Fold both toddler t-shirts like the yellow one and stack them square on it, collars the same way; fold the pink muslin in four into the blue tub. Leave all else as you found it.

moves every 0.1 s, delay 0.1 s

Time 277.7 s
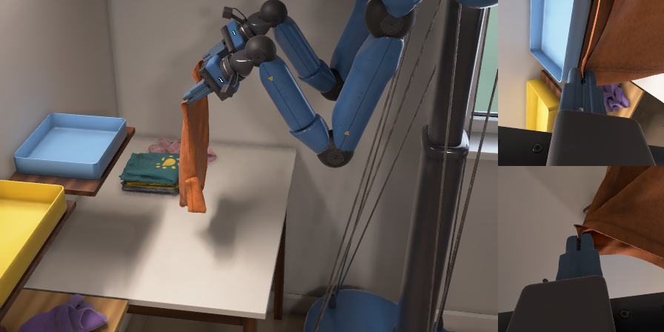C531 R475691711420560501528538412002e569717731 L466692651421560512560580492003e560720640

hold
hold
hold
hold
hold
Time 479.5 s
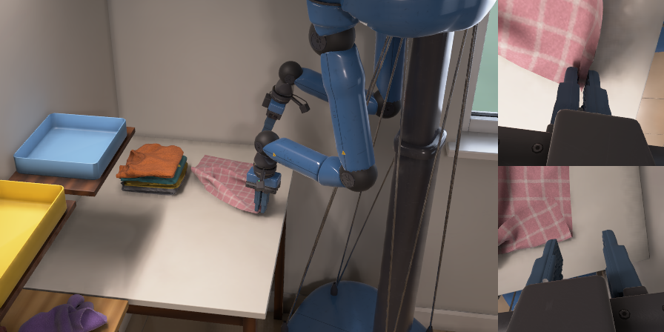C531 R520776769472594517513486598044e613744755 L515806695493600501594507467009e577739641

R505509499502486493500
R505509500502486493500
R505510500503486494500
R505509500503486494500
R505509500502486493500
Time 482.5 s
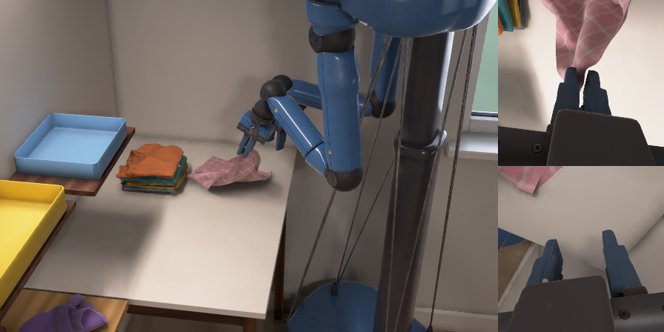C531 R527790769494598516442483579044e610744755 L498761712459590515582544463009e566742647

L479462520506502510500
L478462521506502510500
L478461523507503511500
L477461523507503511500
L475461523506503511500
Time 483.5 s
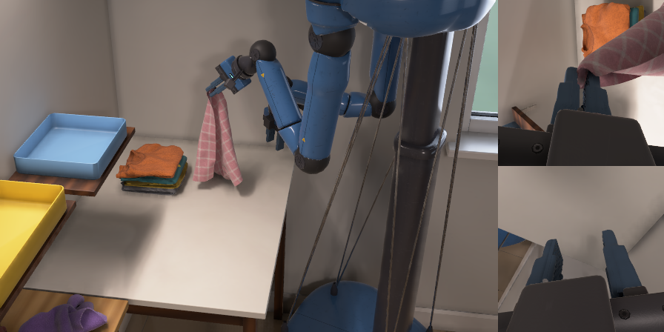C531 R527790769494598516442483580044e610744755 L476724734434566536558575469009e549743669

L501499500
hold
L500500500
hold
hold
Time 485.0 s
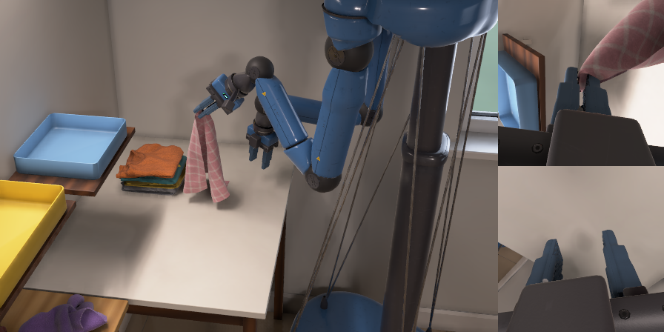C531 R511790730490598514423483562044e593744735 L470723682426564518563576485009e559743636

B486530568
B487527561
L501499501 B490523552
B493518541
R500500502 B495512528
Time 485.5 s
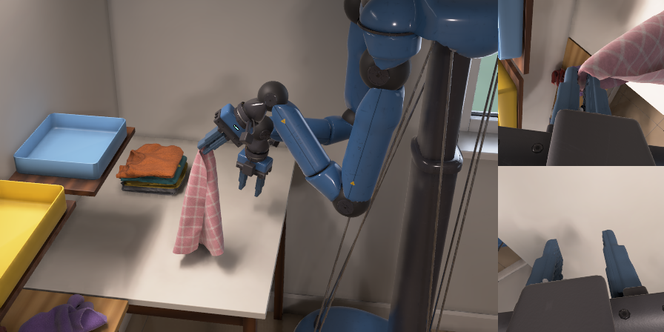C531 R506790694487598512412483544044e586744720 L476723639423564502564577499009e571743616

B497506513
hold
hold
hold
hold
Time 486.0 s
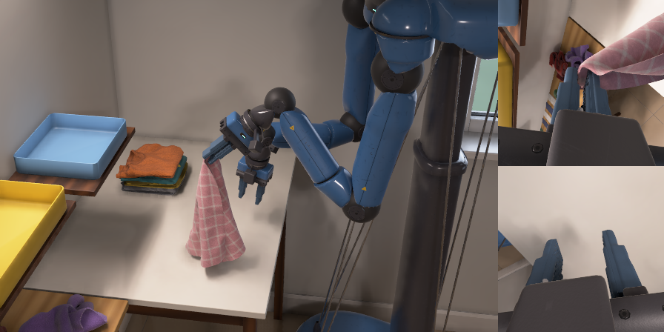C531 R506790686487598511409483539044e584744716 L479723630423564497564577502009e575743612

hold
hold
hold
hold
hold
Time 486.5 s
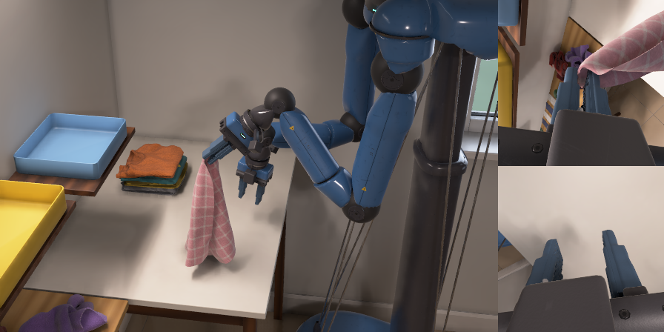C531 R506790686487598511409483539044e584744716 L479723630424564497564577502009e575743612

hold
hold
hold
hold
hold
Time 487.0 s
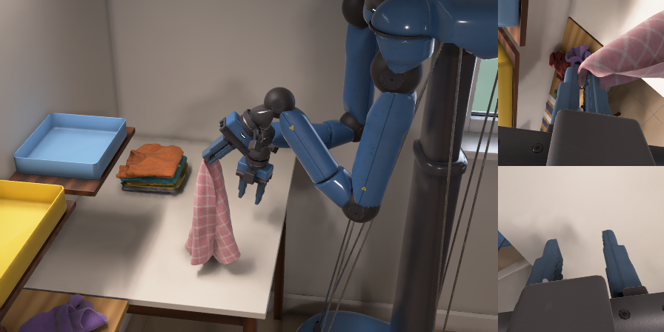C531 R506790686487598511409483539044e585744716 L479723630424564497564577502009e575743612

hold
R495496500497498502500 L498496501500500501500
R489492499495497504500 L495491501500500502500
R484489498492496505500 L492487502500500503500
R479486498490494506500 L490484502500500503500
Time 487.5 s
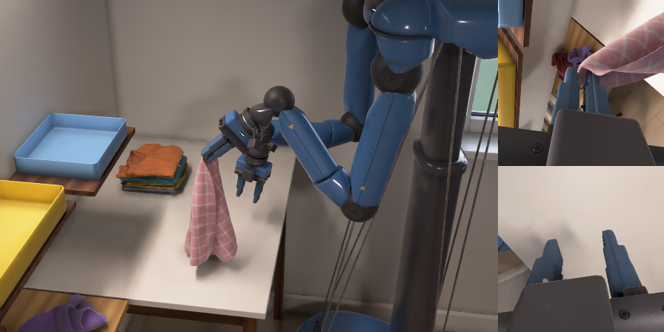C531 R504788686484598507409482537044e585744716 L478721630423563497563577502009e573743612

R478485499490493507500 L489483503500500504500
R478485498489493507500 L489482503500500504500
R478485497489494507500 L490482502500500504500
R479484498489494507500 L490483502500500504500
R479484498489494507500 L490483502500500504500
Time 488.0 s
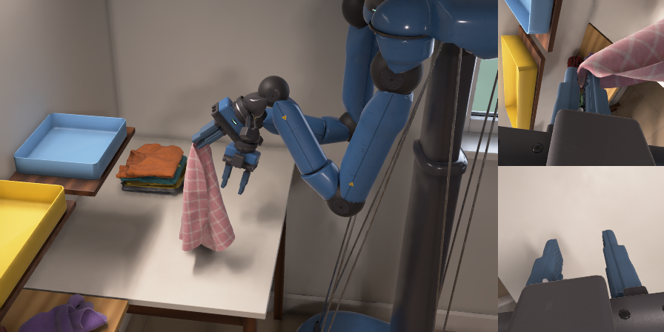C531 R492780685472595484407478530044e583744715 L472712632418558497558582502009e565741615

R479484498489494508500 L490483502499500504500
R479484498489494507500 L489483503499500504500
R479484498489493507500 L489483503500500504500
R479484498489493507500 L490482502500500504500
R480484498490494507500 L490483502500500504500
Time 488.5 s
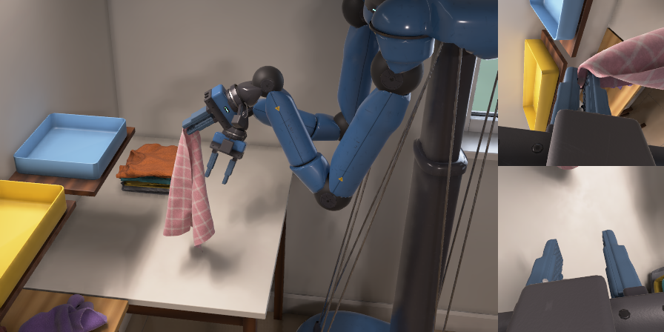C531 R480771684463584461407471524044e578744714 L466702633414551497551586502009e558738618

R483486498492495506500 L492486502500500503500
R488490499494496504500 L494489501500500503500
R494494499496498503500
L500498500
hold
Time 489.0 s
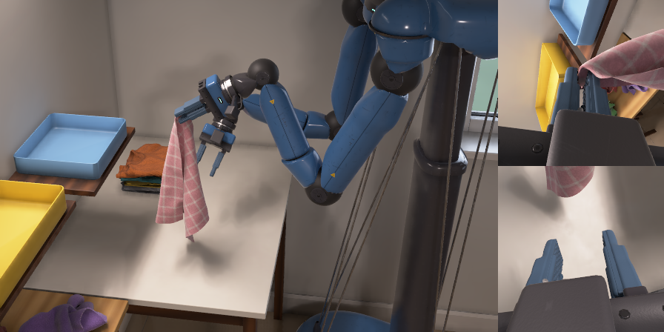C531 R472765683460574446408465520044e573743715 L462696634412547497547588502009e553736620

hold
hold
hold
hold
hold
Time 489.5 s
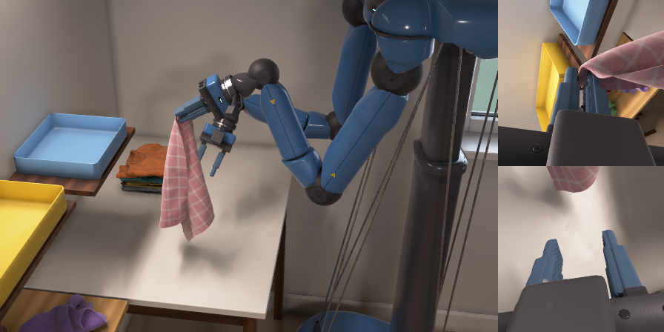C531 R472765683460574446409465521044e573743715 L462696634412547497547588502009e553736620

hold
hold
hold
hold
hold
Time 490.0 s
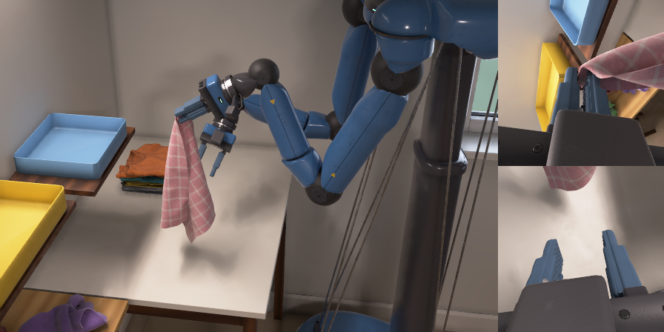C531 R472765683460574446409465521044e573743715 L462696634412547497547588502009e553736620

hold
hold
hold
hold
hold
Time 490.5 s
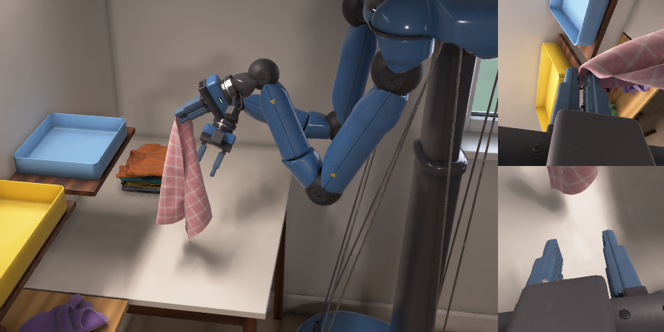C531 R472765683460574446409465521044e573743715 L462696634412547497547588502009e553736620

hold
hold
hold
hold
hold
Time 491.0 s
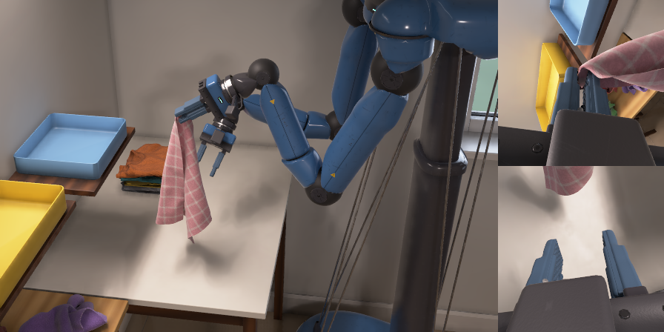C531 R472765683460574446409465521044e573743715 L462696634412547497547588502009e553736620

hold
hold
hold
hold
hold
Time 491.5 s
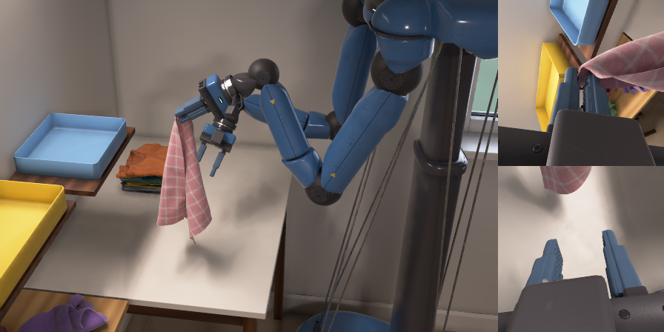C531 R472765683460574446409465521044e573743715 L462696634412547497547588502009e553736620

hold
hold
hold
hold
hold
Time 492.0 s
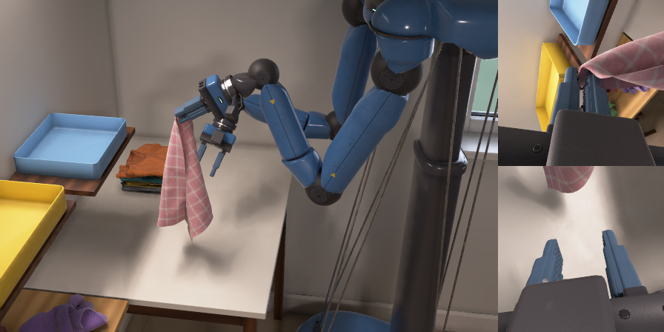C531 R472765683460574446409465521044e573743715 L462696634412547497547588502009e553736620

hold
hold
hold
hold
hold
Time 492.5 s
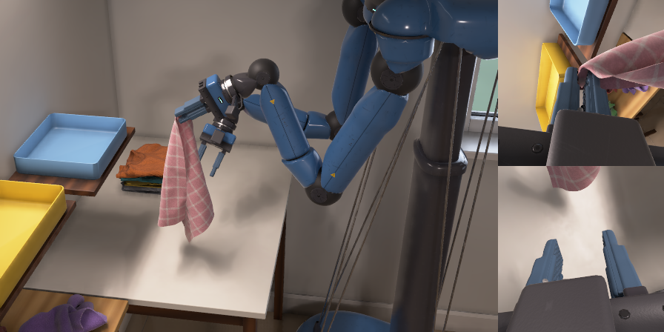C531 R472765683460574446409465521044e573743715 L462696634412547497547588502009e553736620

hold
hold
hold
hold
hold
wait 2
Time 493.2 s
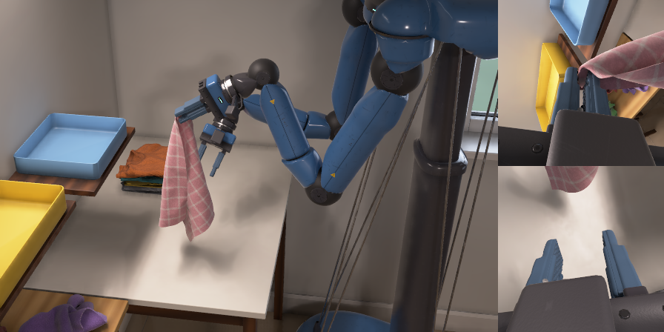C531 R472765683460574446409465521044e573743715 L462696634412547497547588502009e553736620

hold
hold
hold
hold
hold
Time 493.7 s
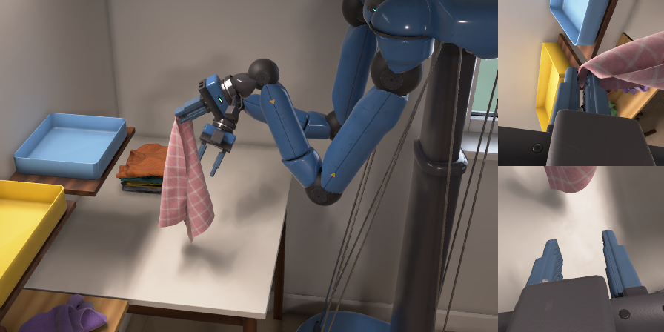C531 R472765683460574446409465521044e573743715 L462696634412547497547588502009e553736620

hold
hold
hold
hold
hold
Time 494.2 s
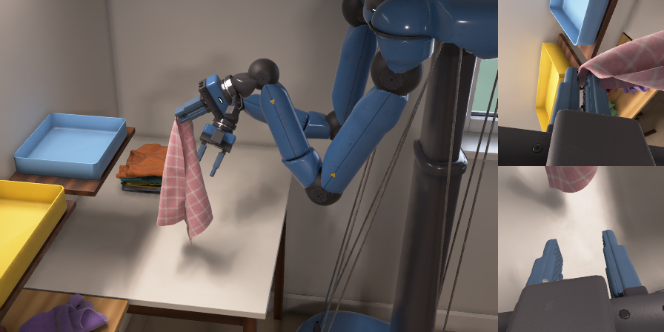C531 R472765683460574446409465521044e573743715 L462696634412547497547588502009e553736620

hold
hold
hold
hold
hold
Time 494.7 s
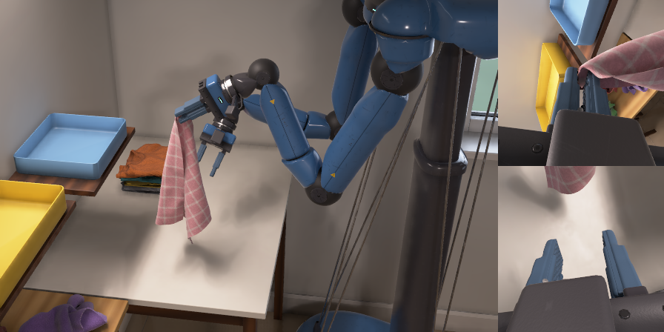C531 R472765683460574446409465521044e573743715 L462696634412547497547588502009e553736620

hold
hold
hold
hold
hold
hold
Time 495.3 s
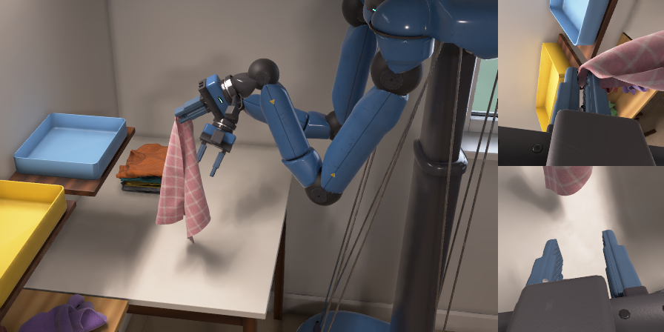C531 R472765683460574446409465521044e573743715 L462696634412547497547588502009e553736620

hold
hold
hold
hold
hold
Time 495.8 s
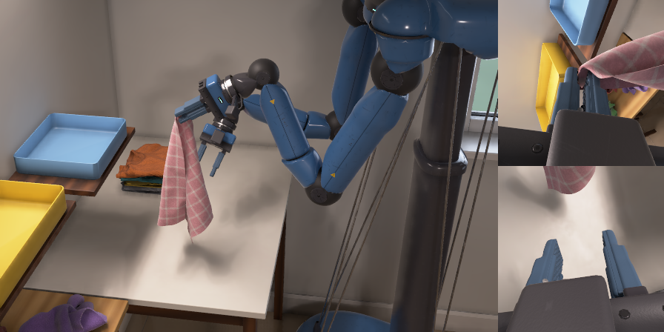C531 R472765683460574446409465521044e573743715 L462696634412547497547588502009e553736620

hold
hold
hold
hold
hold
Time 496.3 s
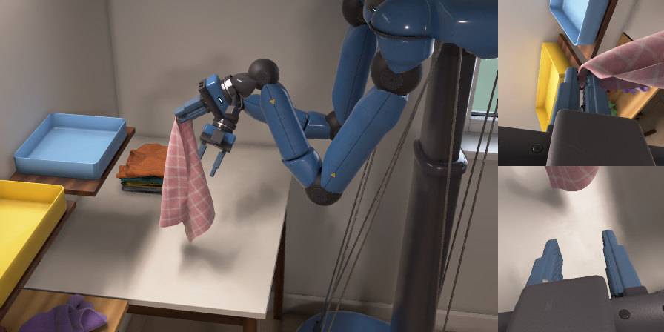C531 R472765683460574446409465521044e573743715 L462696634412547497547588502009e553736620

hold
hold
hold
R500500498499500499500 L500499500500502500500
R501500497498499498500 L500499501500505500500
R502499496496497497500 L499500501500509500500
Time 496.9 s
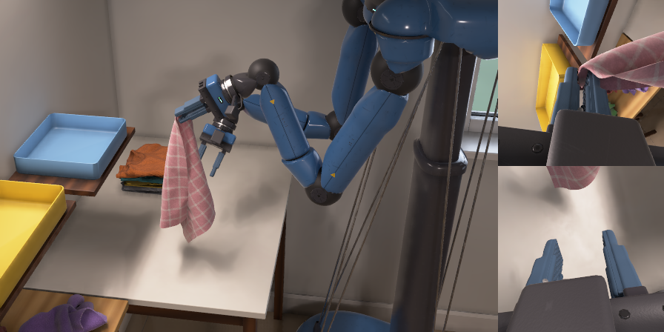C531 R472765682460574446408466521044e573743715 L462695634412547498547588501009e553736620

R502499496495497497500 L499500501500511500500
R502500495495497497500 L499500500501512500500
R502499495495496496500 L500500500501512501500
R502499495494496496500 L500499501500512501500
R502500495494497497500 L500499501500512500500
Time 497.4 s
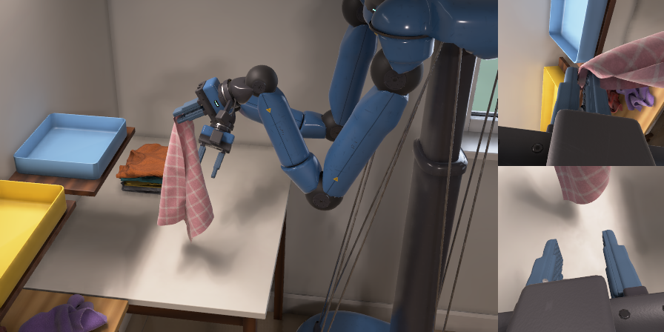C531 R473765680468571437405473518044e569743715 L462696634413546516545589492009e553737615

R502499495495497497500 L500500501501512500500
R502499495495497496500 L500500501501512500500
R502500495495497496500 L500500501500511500500
R502500495495496497500 L500500500500511501500
R502499496495496497500 L500500500500512501500
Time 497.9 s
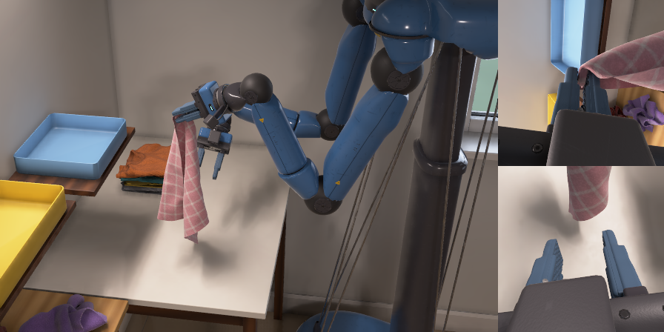C531 R474765677477566428403482515044e566742716 L462696635418546535542589482009e551737610

R502499496495497497497 L500499501500512500500
R503499495494497496500 L500499501500512500500
R503499495494497496500 L500500500501512500500
R502499496495497497500 L501500500501511500500
R502499496495496497500 L501500500500511500500
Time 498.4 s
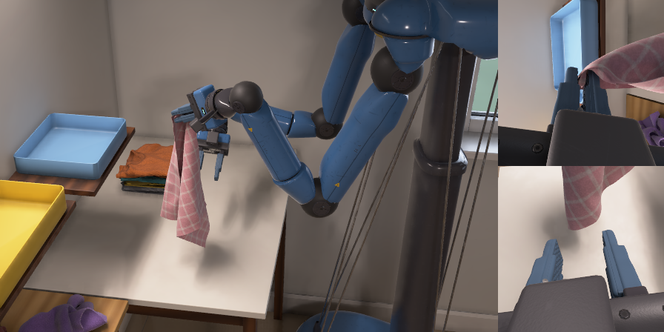C531 R476765675486559420401490510044e563742716 L461696635428545554536589474009e548735605

R502499495495496496500 L501500500500512500500
R502499495495497496500 L501499500500512500500
R502499496495497497500 L501499500500512501500
R502499496495497497500 L501500500500511501500
R502499496495497497500 L501500500500509500500
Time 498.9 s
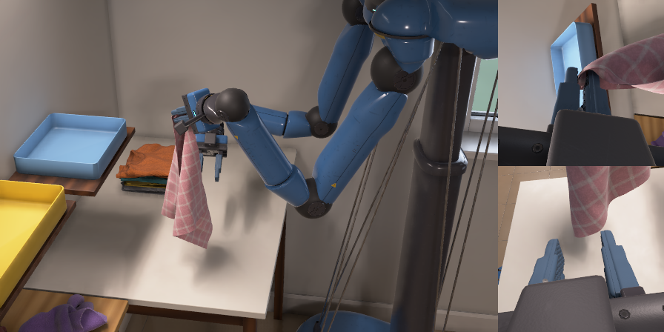C531 R477764672495552414400497504041e559741717 L462695635442544568529590466009e544733601

R502499497497498498500 L501499500500507500500
R501499499499499499500
L500500500500501500500
hold
hold
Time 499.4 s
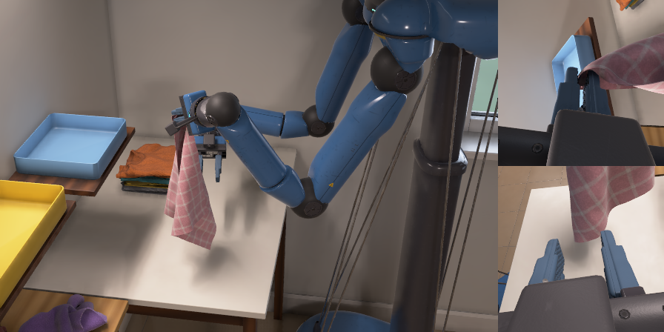C531 R477764671500547412400500500041e557740717 L462696635450544574525590463009e541732600

hold
hold
hold
hold
hold
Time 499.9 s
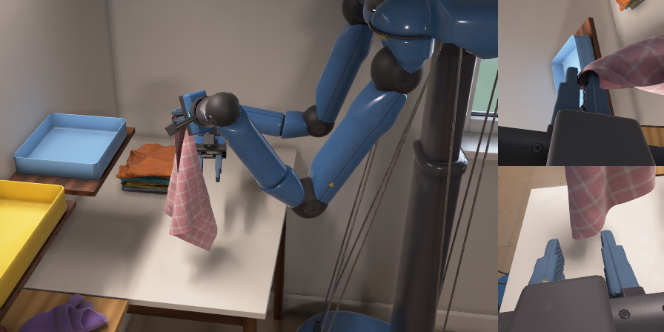C531 R477764671500548412400500500041e557740717 L462696635450544574525590463009e541732600

hold
hold
hold
hold
hold
R502500497500503500500
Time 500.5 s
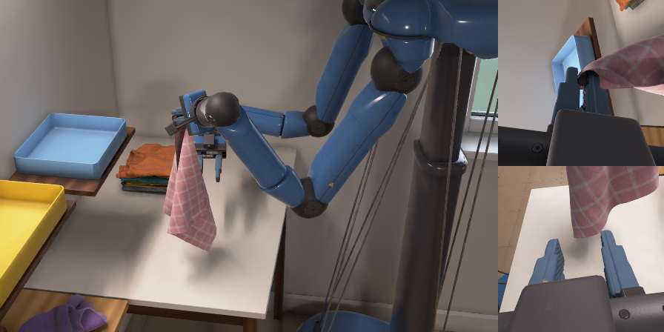C531 R477764671500548412400500500041e557740717 L462696635450544574525590463009e541732600

R504500495500506500500
R506499492500509500500
R508499490499512500500
R508499489499513501500
R508499490500512501500
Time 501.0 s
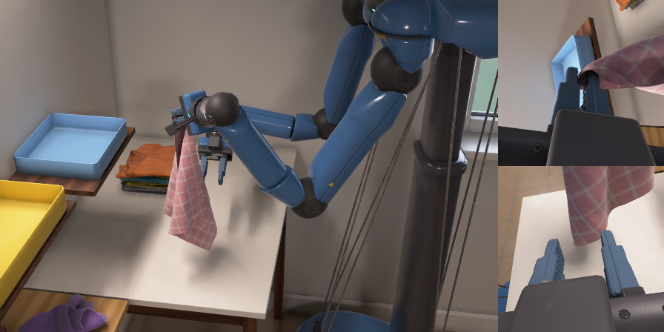C531 R480764667486547413401500516041e570743715 L462696635450544574525590463009e541732600

R508499490500512500500
R508499490500513500500
R508499490500513500500
R508499491499512500500
R509499491499512501500
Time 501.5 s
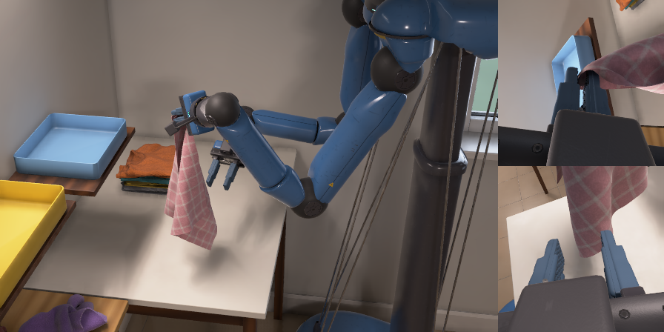C531 R484764662467548418407500538041e583744715 L462696635450544574525590463009e541732600

R509499491500512501500
R507499493500510500500
R505499495499507500500
R502500497500504500500
hold
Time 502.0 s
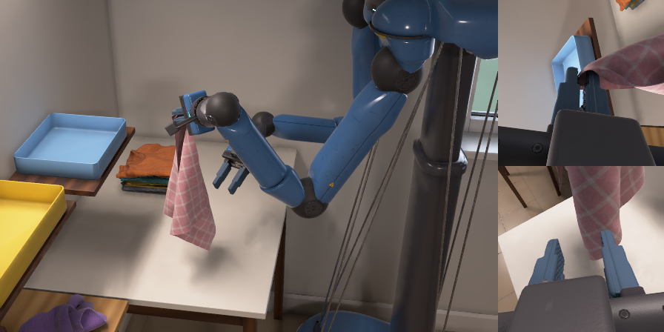C531 R488763657451547426417500555041e594743717 L462696635450544574525590463009e541732600

hold
hold
R501499497499503501500
R502499495498507502503
R504499493497510503500
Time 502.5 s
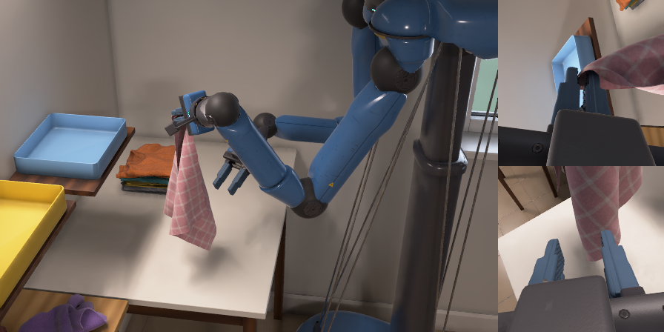C531 R488763656447546428419500559041e597743719 L462696635450544574525590463009e541732600

R504498491497512504500
R504498490497514504500
R504498490497514504500
R504498491497512504500
R504498492497511504500
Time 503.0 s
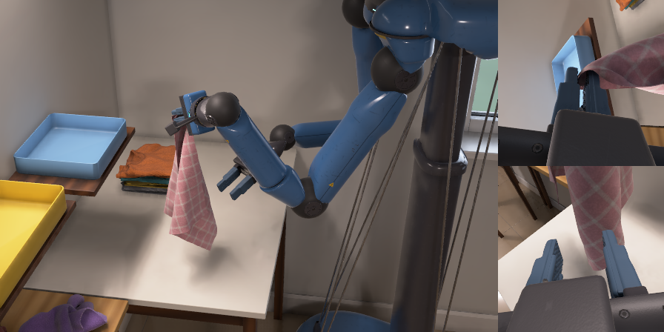C531 R490763652430539440434498575044e601741725 L462696635450544574525590463009e541732600

R504498493498510503504
R503498493498510503500
R503499493497510503505
R504498492497511504500
R504497492497513504500
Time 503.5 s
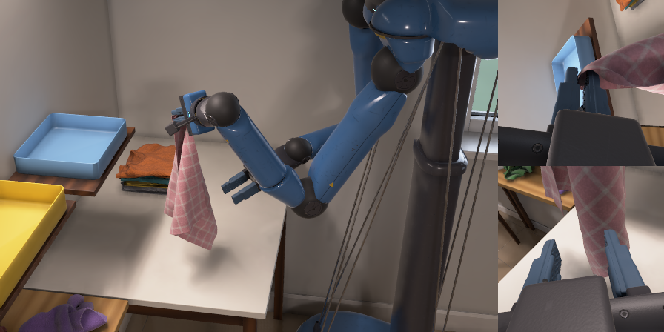C531 R492762647417531453450498587049e598741730 L462696635450544574525590463009e541732600

R503497493497512504500
R502497494497509503500
R502498497498505502500
R501499499
hold
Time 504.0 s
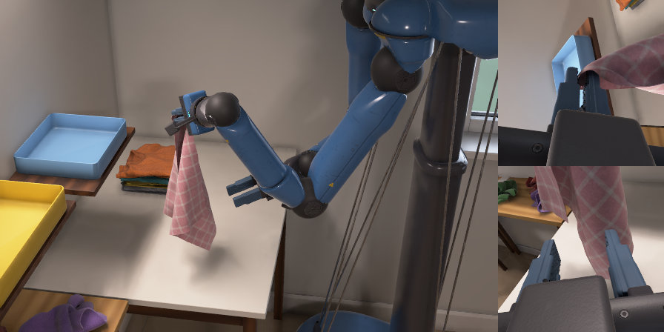C531 R494761644408524468467500594049e592742729 L462696635450544574525590463009e541732600

hold
R496500496
R491500490500498499494
R487501485501496498500
R485501483501495498490
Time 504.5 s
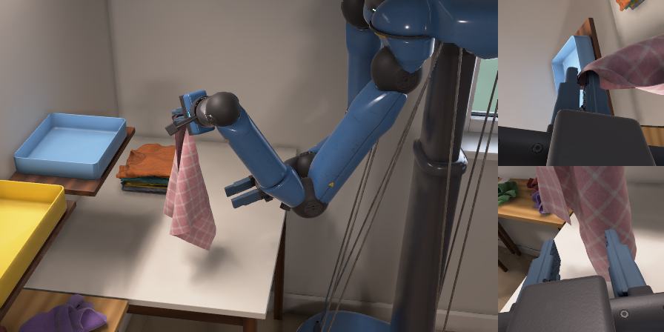C531 R492761642409524467466500594049e591743727 L462696635450544574525590463009e541732600

R484501484501495499500
R485501486501496499497
R486501489501497499500
R486501490500498499500
R485501491
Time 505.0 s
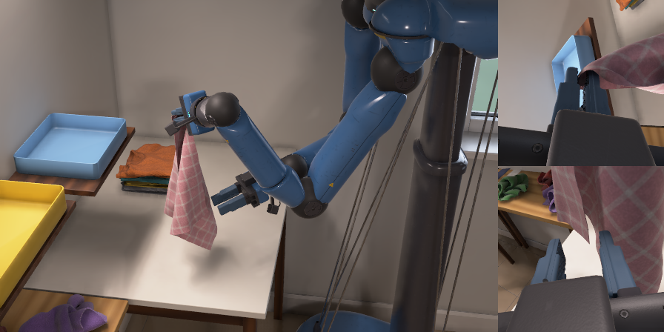C531 R483761633412527460458499591037e585744719 L462696635450544574525590463009e541732600

R486501492
R486502494
R487501495500499500500
R490501497
R493501499
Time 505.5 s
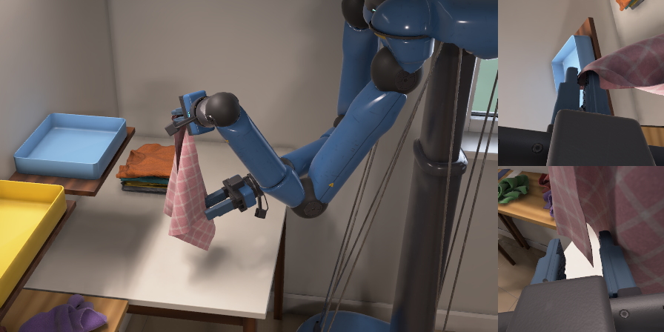C531 R475762629413527459457500590037e580744712 L462696635450544574525590463009e541732600

R496501499
hold
hold
hold
hold
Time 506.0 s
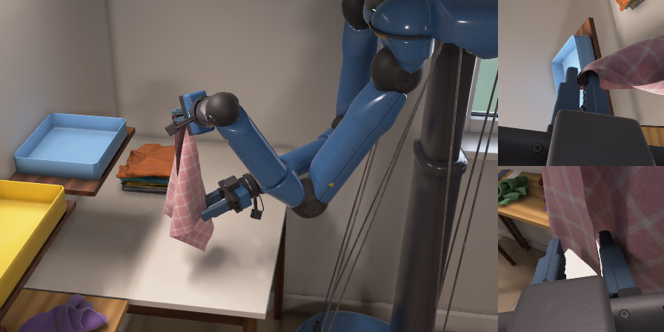C531 R473763629413527459457500590037e579744711 L462696635450544574525590463009e541732600

hold
hold
hold
hold
hold
